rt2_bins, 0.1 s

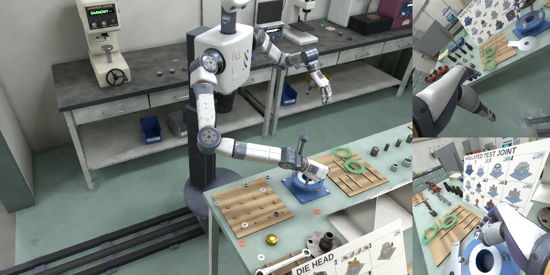R 661 -162 936, 7 76 -64, 100 -9 0, 4, tips 16 33 124, 16 59 125, 7 44 67, -10 42 59, -21 40 54. L 448 263 1017, 0 0 -100, -94 34 0, 96, tips 15 12 123, 21 -106 124, 4 -106 125, -13 -107 122, -28 -104 102. Base. Camera 853 -1280 1906, -47 64 -61, 81 59 -1

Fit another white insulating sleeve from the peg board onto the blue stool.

0 128 128 126 128 128 128 255 128 128 128 128 128 128 128 128 128 128 128 128 128 128 128 128 128 128 128 128 128 0 128 128 128 128 128 128 128 128 128 128 128 128 128 128 128 128 128 128
